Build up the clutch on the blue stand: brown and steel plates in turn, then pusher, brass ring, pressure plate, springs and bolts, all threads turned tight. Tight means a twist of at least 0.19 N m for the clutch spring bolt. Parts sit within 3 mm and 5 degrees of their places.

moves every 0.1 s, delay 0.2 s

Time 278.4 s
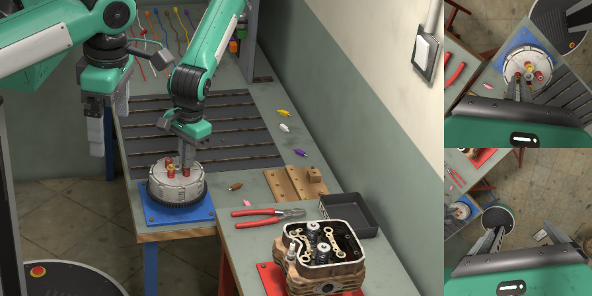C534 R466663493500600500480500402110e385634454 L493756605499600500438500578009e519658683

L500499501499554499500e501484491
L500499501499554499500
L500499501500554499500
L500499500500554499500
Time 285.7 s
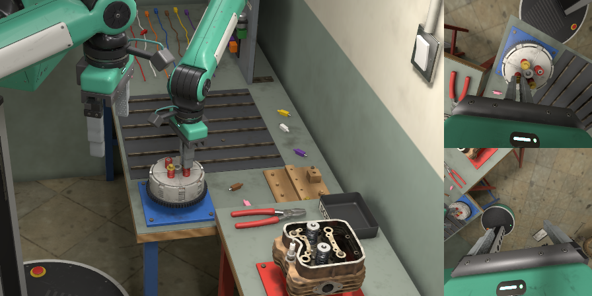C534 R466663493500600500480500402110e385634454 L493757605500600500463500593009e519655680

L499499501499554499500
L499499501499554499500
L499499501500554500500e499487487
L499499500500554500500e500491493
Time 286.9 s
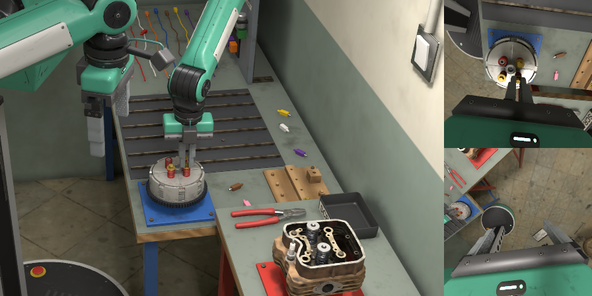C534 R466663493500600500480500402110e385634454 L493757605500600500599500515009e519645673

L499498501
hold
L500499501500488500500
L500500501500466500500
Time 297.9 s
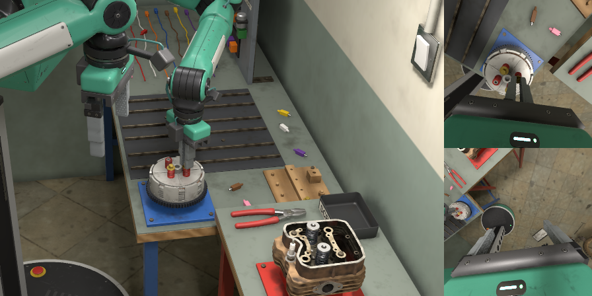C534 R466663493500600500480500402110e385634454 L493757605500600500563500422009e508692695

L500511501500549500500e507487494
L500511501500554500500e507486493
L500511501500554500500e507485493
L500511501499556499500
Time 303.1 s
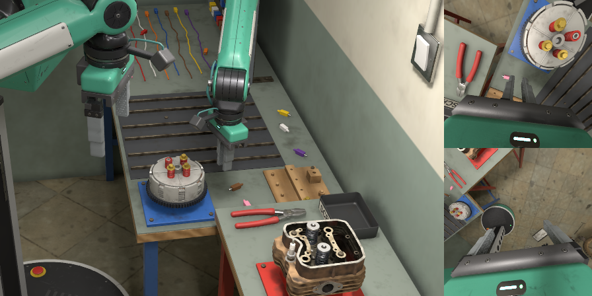C534 R466663493500600500480500402110e385635454 L518758606499600500448500586016e518657687

L542510503499482500500
L542510503499482500500
L542509503500483499500
L541510503500483499500
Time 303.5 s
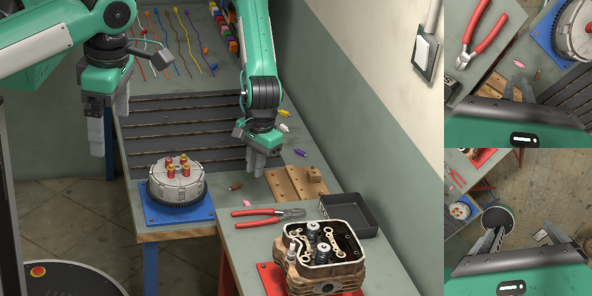C534 R466663493500600500480500402110e385635454 L536763607499600500427499569016e518662686

L542510502500482499500
L541510502500483500500e498513479
L537510502500485499500
L530511503500487499500
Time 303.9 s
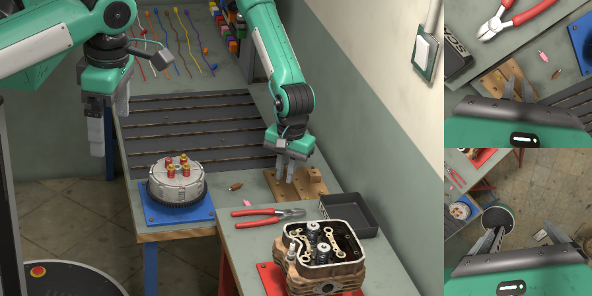C534 R466663493500600500480500402110e385635454 L555767609499600500412499547016e517668682

L517513502500492499500
L506513501499497499500
L501510501
L499504501
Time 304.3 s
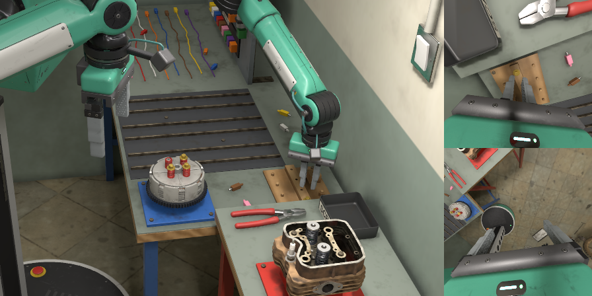C534 R466663493500600500480500402110e385635454 L568773609499600500405499530016e516673674

L498501500
L499500501
hold
hold
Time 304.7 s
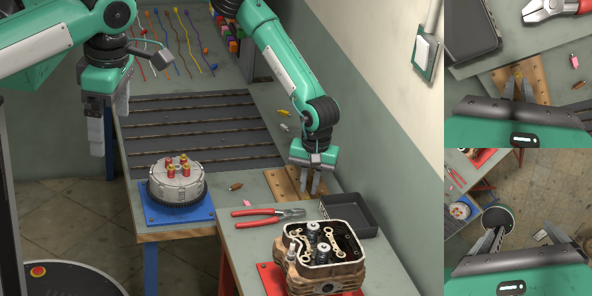C534 R466663493500600500480500402110e385635454 L568775609500600500405500530016e516676673

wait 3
L499505501
L500512501
L500515501
L500514501500500500500
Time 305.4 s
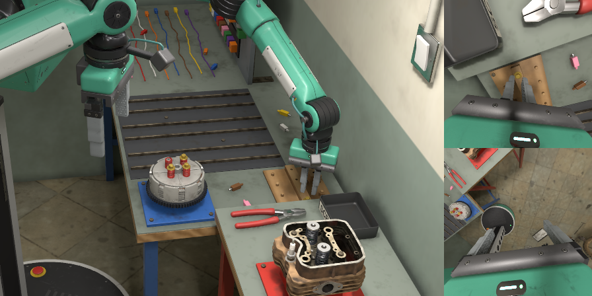C534 R466663493500600500480500402110e385635454 L568776609500600500405500530016e516676672

L499509501
L499504501
hold
hold
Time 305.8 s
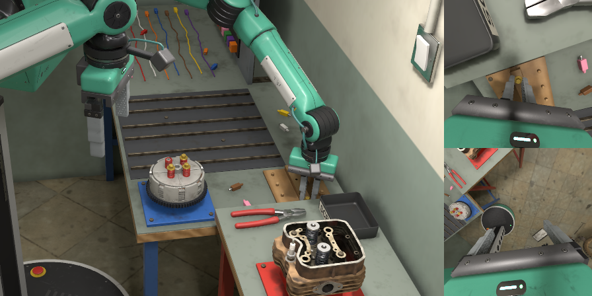C534 R466663493500600500480500402110e385635454 L569782609500600500404500530016e514680670

L499502501500500500484
hold
hold
hold
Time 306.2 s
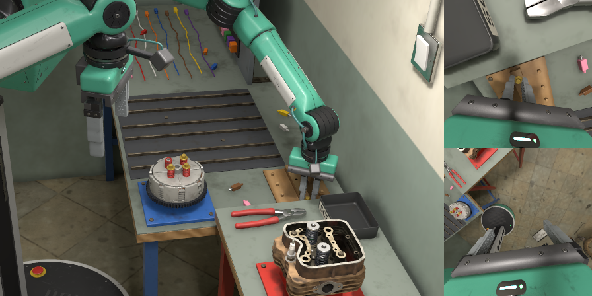C534 R466663493500600500480500402110e385635454 L569782609500600500404500530011e514680669

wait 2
L499494501
L498485501500499500500
L493479502500495500500
L485479502500489500500
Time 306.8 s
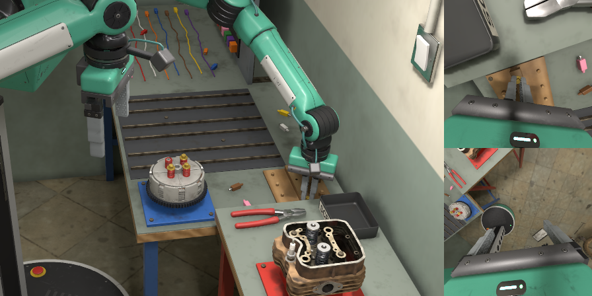C534 R466663493500600500480500402110e385635454 L568781609500600500404500530009e515680670

L480483502500485500500
L478487501500482501500
L478490501500481501500
L478491501500482500500
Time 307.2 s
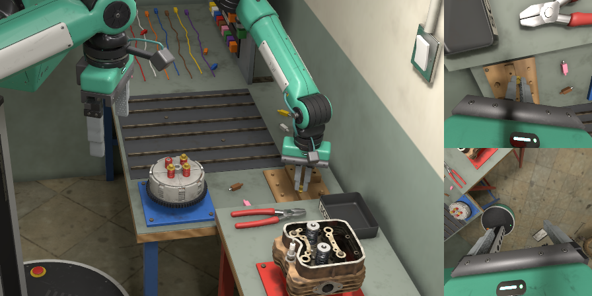C534 R466663493500600500480500402110e385635454 L562773609500600500401500512009e517673676

L478490501500482500500
L477490501500481501500e502489505
L477490502500481501500e502489505
L478490501500482500500e501491506
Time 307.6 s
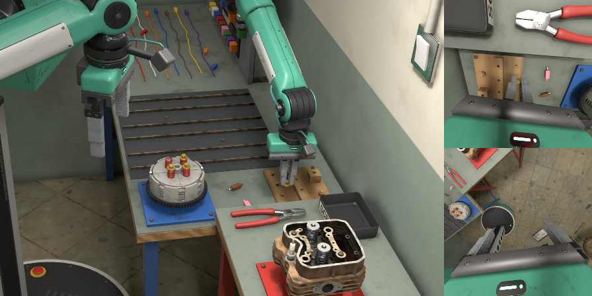C534 R466663493500600500480500402110e385635454 L553769609500600500401500485009e517669681

L478490502500482500500
L478490502500481500500
L477490502500481501500
L477490501500481501500
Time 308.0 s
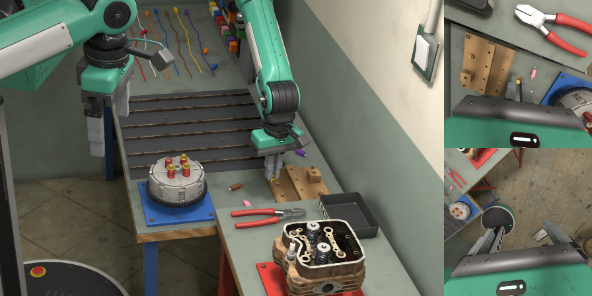C534 R466663493500600500480500402110e385635454 L544765609500600500409500458009e518664685

L478490501500482500500
L478490502500482500500
L478490502500481500500
L477490502500481501500
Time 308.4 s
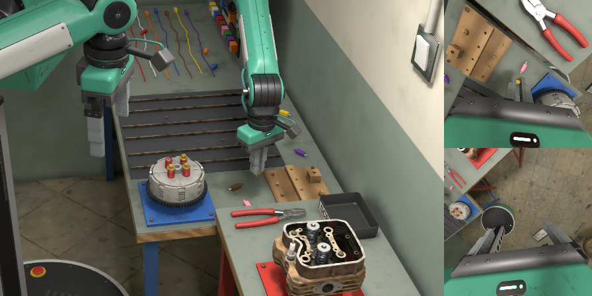C534 R466663493500600500480500402110e385635454 L534761609500600500424500435009e518661688

L477490502500481501500
L478490502500482500500
L478490502500482500500e500495502
L478490502500481500500e500495501
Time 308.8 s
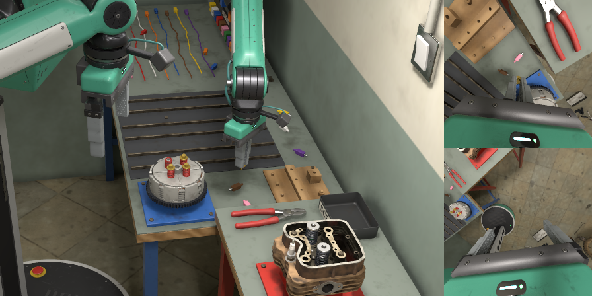C534 R466663493500600500480500402110e385635454 L525757609500600500446500416009e518659691

L478490502500481500500e500497501
L478490502500482501500e500498501
L478491502500482501500
L478491502500481500500
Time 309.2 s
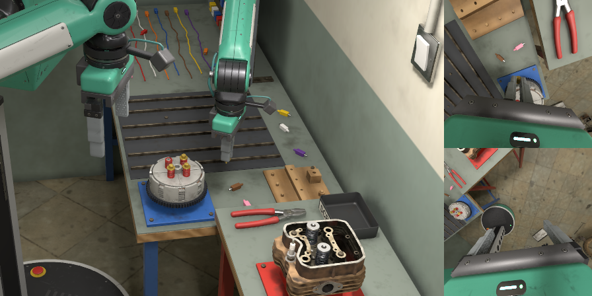C534 R466663493500600500480500402110e385634454 L516753609500600500470500404009e518656692

L477493503500481500500
L476494503500481501500
L477496503500482501500
L477496503501482500500
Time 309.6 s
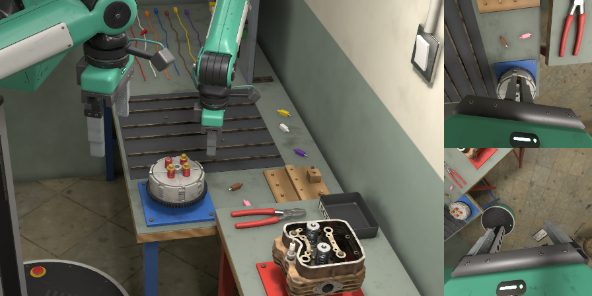C534 R466663493500600500480500402110e385635454 L506750610500600500498500400009e517656693

L476497503501481500500e501502497
L476499503500481500500
L476500504500482500500
L475500504500482501500
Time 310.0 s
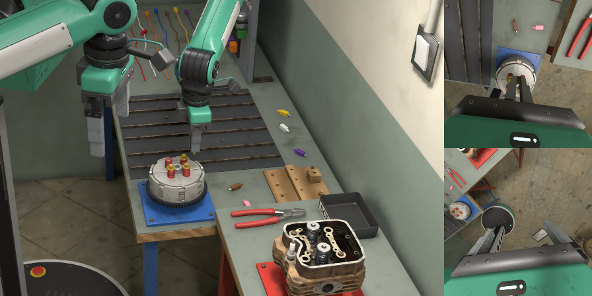C534 R466663493500600500480500402110e385635454 L497749610500600500526500403009e517658693

L476500503500481500500
L477501503500482500500
L482503503500487500500
L488505502500492500500
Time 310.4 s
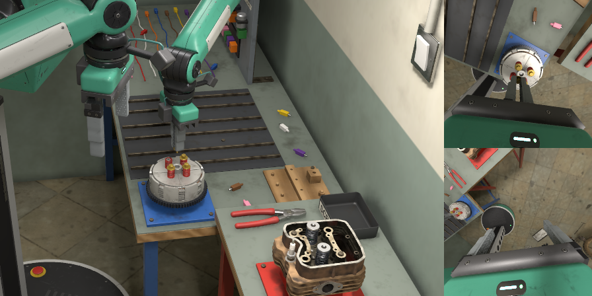C534 R466663493500600500480500402110e385635454 L486749611500600500551500414009e517662693

L495505502500496500500
L498503502
hold
L499500501
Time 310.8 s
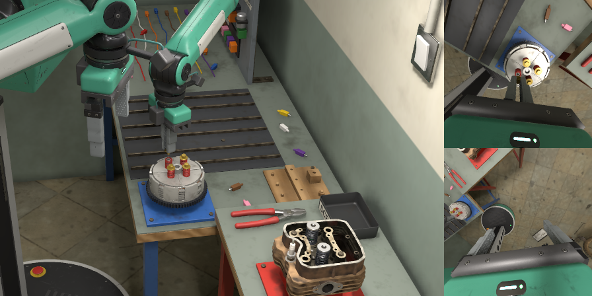C534 R466663493500600500480500402110e385635454 L482751611500600500560500420009e517666692

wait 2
L500500501
Le500498499
hold
L499499501
hold
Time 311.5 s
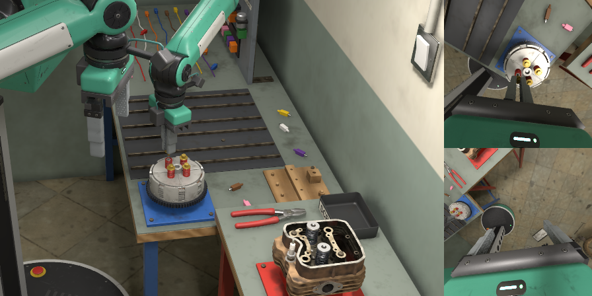C534 R466663493500600500480500402110e385635454 L483752611500600500560500420009e517666692

hold
L499502501
L498505502
L498506502
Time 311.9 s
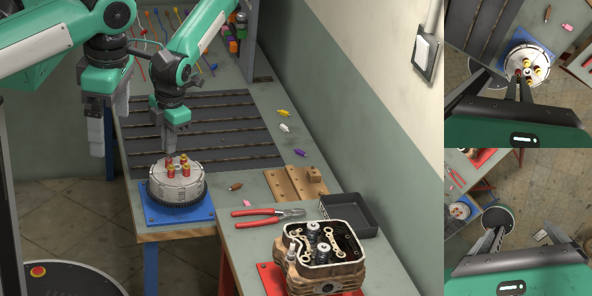C534 R466663493500600500480500402110e385635454 L482752611500600500560500420009e517666692

L499505501
L500505501
L499505501
L499503501
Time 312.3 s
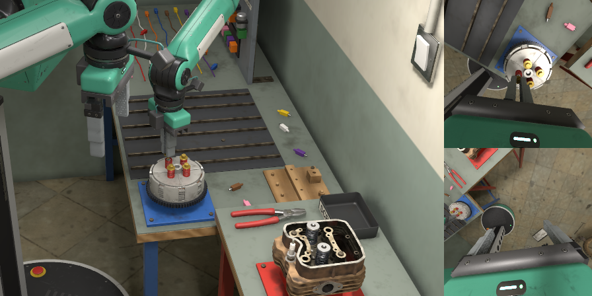C534 R466663493500600500480500402110e385635454 L482754611500600500560500420009e516667691

hold
hold
L499502501
L499504501499503500500
L499503501499522500500e502492494
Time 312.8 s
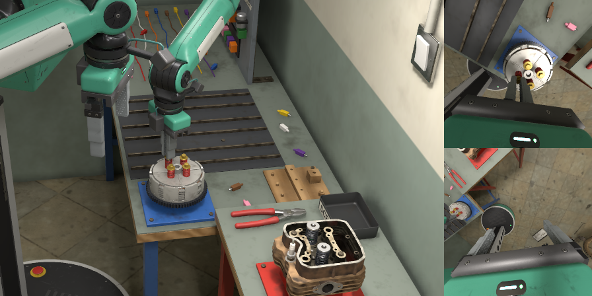C534 R466663493500600500480500402110e385635454 L482756611500600500560500420009e516668691

L498500501500542500500
L498500501500552500500e505479488
L498500501500554500500
L498500501500555500500e504477484
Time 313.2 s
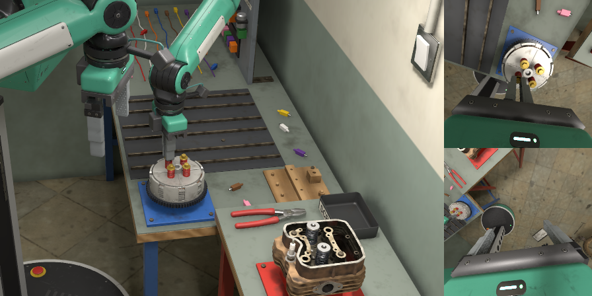C534 R466663493500600500480500402110e385635454 L482756611500600500532500405009e517665689

L498500501499555500500
L498500501499555500500e502479486
L498500501499554500500
Re501498500 L498500501499554500500e501480483
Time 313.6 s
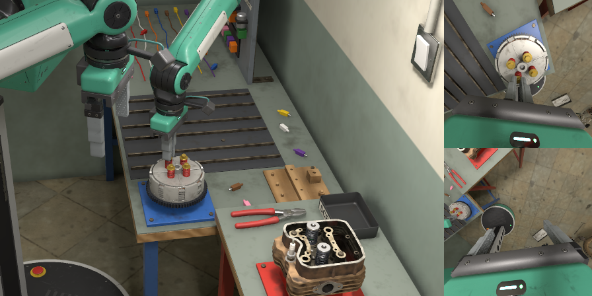C534 R466663493500600500480500402110e385635454 L482756612500600500454500411009e519656683

L498500501499554500500e500492493
L498500501499554500500
L498500501499555500500e500504502
L498500501499555500500
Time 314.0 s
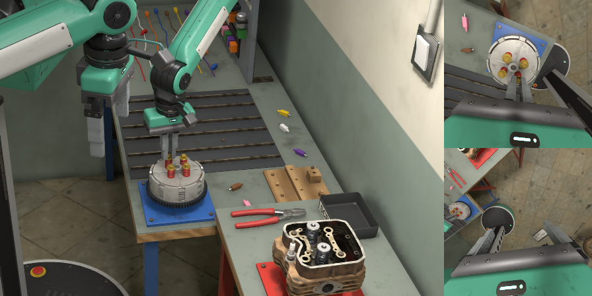C534 R466663493500600500480500402110e385635454 L482756612500600500404500471009e519649678

L498500501499554500500e500503502
L498500501500554499500e500502499
L498500501500554500500e500504501
L498500501500555500500e500501499
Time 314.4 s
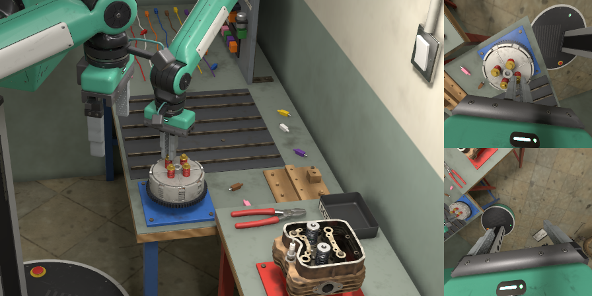C534 R466663493500600500480500402110e385635454 L482756612500600500413500550009e519648678

L498500501499554500500e500502502
L498500501499554500500e500499500
L498500501500554500500e500503500
L498500501500555500500e500501499
